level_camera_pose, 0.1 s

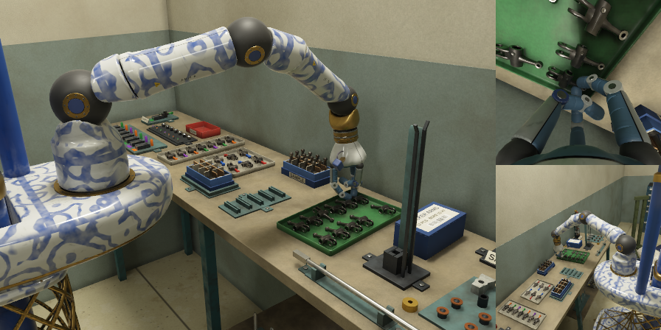R 248 523 1085, 11 99 -8, -56 13 82, 14, tips 0 28 102, 7 2 143, -9 2 143. Base. Camera 539, -1 37 93, 100 4 0
R562631521511599492444513582014t500500500i500500500m500500500 B500500500

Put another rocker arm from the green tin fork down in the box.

R562631521511599492444513582000i491500495m509500496
